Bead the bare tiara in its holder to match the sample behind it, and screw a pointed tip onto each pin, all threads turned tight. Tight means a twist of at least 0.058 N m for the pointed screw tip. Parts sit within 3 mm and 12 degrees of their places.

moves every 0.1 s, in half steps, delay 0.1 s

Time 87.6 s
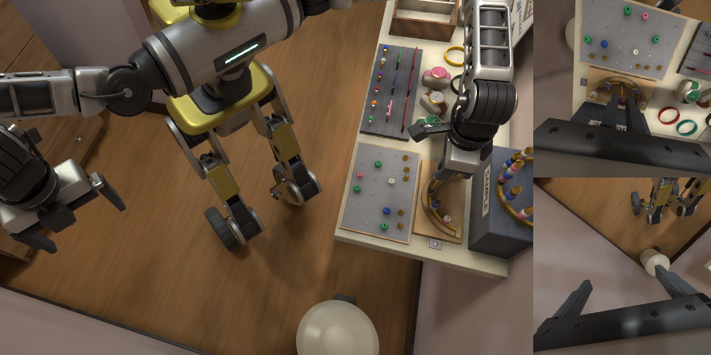C561 R419640306500600500583500556110e362605345 L577677341500600500529500596014e587614412

L500522500
L499524502
L500526500
L500536500
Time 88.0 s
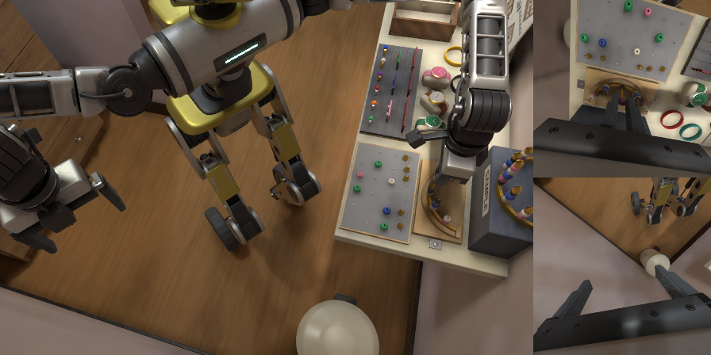C561 R419640306500600500583500556110e362605345 L577682341500600500529500596014e587616412

L500546500
L500550500
L500546500
L500534500
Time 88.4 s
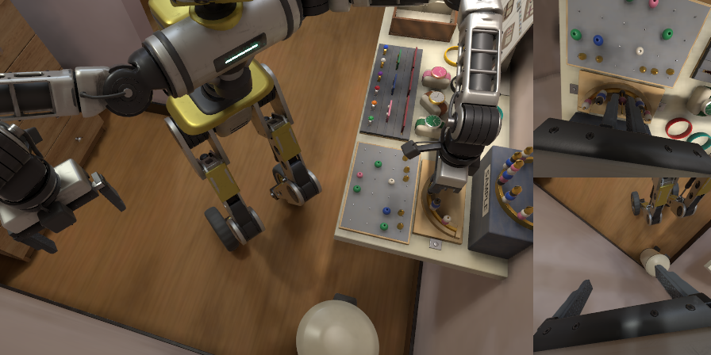C561 R419640306500600500583500556110e362605345 L577691341500600500529500596014e588620411

L500520500500500500509
hold
L500502500
hold
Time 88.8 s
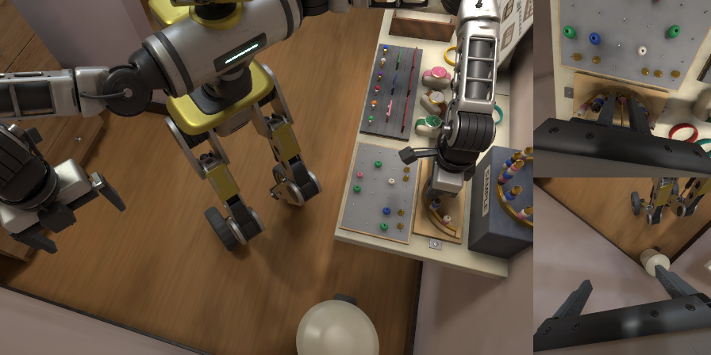C561 R419640306500600500583500556110e362605345 L577695341500600500529500596023e588623410

hold
L500488500
L500472500
L496450498e497472507
L493432497e494464504
L483416493
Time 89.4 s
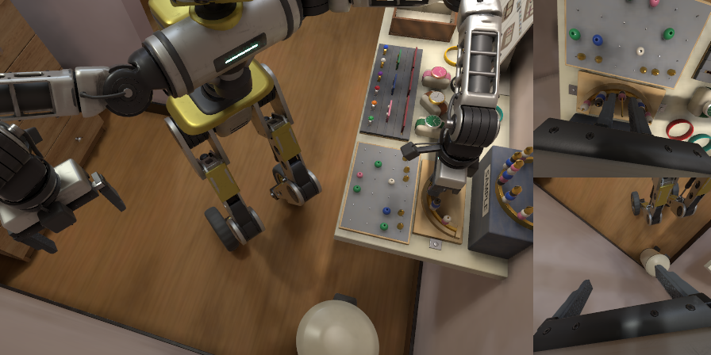C561 R419640306500600500583500556110e362605345 L577690341500600500529500596023e587620411

L473412491
L462426487
L453448483500500500500
L448478480
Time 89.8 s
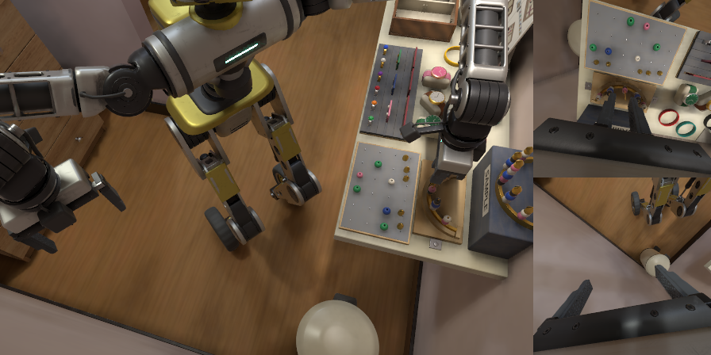C561 R419640306500600500583500556110e362605345 L572672339500600500529500596023e585612410

L448504480
L448534480
L449560481e489514465
L459582485e490524466
